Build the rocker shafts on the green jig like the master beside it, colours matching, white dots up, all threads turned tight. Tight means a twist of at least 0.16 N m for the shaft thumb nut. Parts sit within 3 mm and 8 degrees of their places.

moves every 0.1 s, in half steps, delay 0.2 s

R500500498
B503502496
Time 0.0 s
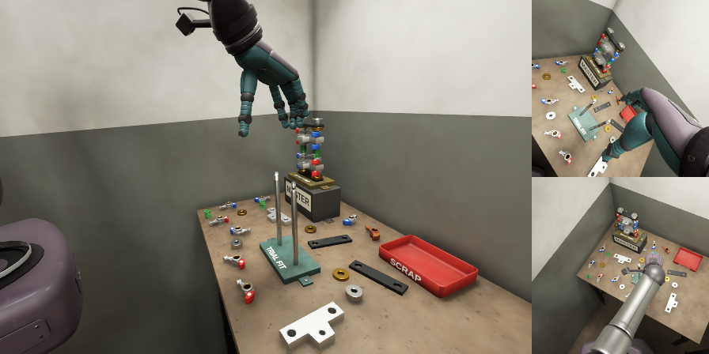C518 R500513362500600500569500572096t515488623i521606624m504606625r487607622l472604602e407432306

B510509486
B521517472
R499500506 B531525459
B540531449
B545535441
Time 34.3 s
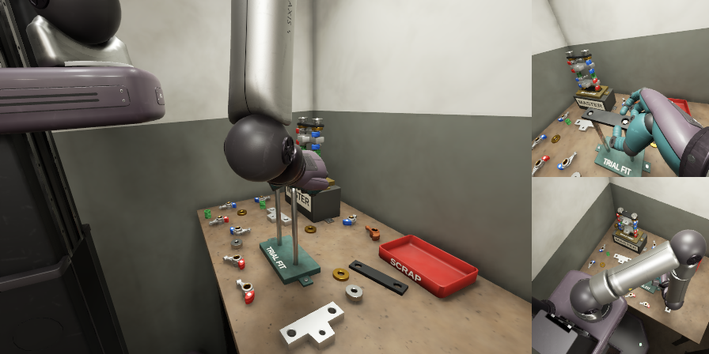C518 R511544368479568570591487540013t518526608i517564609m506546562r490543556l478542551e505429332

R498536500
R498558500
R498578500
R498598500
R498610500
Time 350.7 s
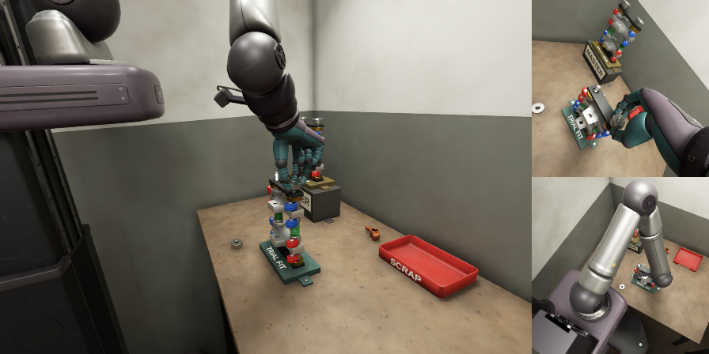C518 R512542365500600500565500576024t516527624i524566625m506566625r490541557l478541552e499410375

hold
hold
Rt502517495i498492498r500502499
Rt501513497i498494499m499494498r500501499
R498498498500496500500t500504499i499498499m500498499r500499500
R500498500500490500500t500499500i500501500m500501500
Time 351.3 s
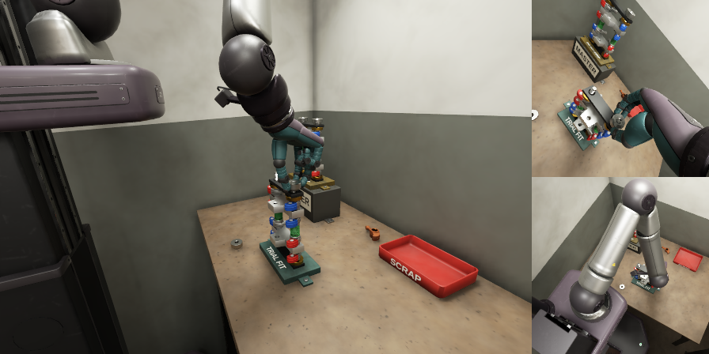C518 R512542365500600500571500570024t515527624i524566625m507566625r490543556l478542551e499410376

R500498500500474500500t500497500i501503500m501503500
R498500500500454498500t500496500i501504500m500504500e508510501
R498500500500422498500
R498500500500396500500i500501500m500502500
R498500498500378500500i499501500m500501500r500499502l501498502
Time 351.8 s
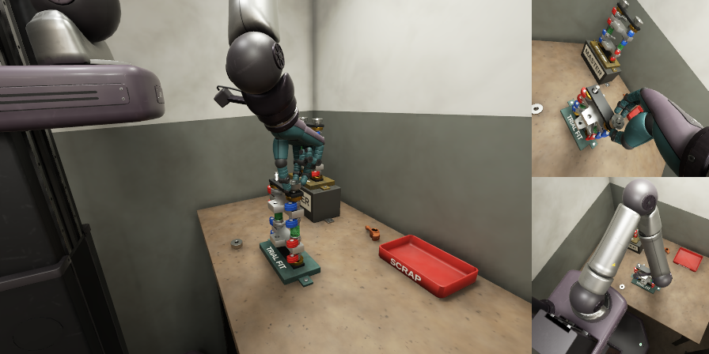C518 R512542365500600500559500581032t515523624i525570625m507570625r490541556l478542551e499410375

R497500495500372500500m500501500
R495500495500370502500l501498503
R495498495498368502500r500500502
R496498497498368502500r500501504l501498503
R498498498500368500500r500500504
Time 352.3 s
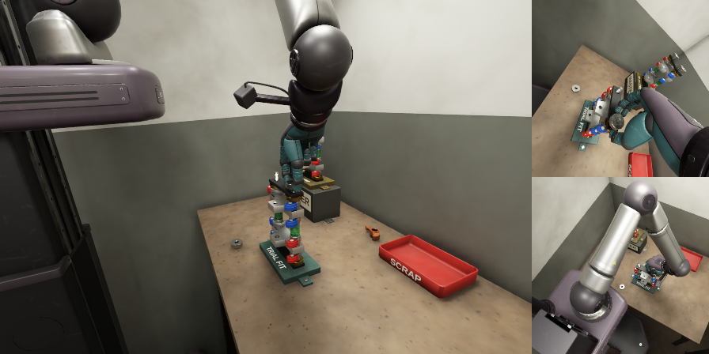C518 R512542365501600501479500598034t515522624i524571625m507572625r490540558l479540554e502415378

R498500498500368500500l500499503
R498498498500370500500i500501500r500500502l500500502
R498498498498388502500r500500502
R498498498498410502500r500500502l500500501
R498500498498444502500r500500502l500500501
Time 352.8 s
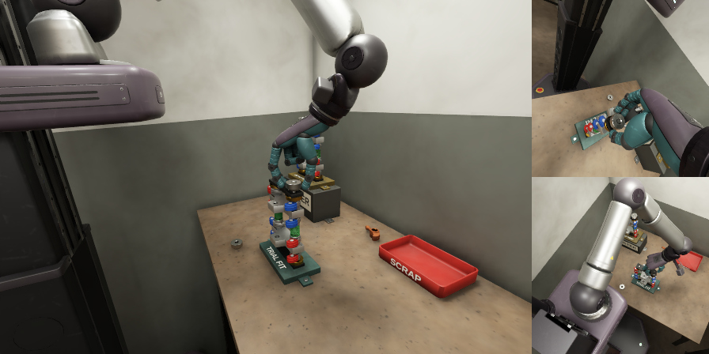C518 R512542365501600501410500543035t515522624i524572625m507572625r490540563l479538558e500420390

R500500498500470500500r500500502
Rl501501501
hold
hold
hold
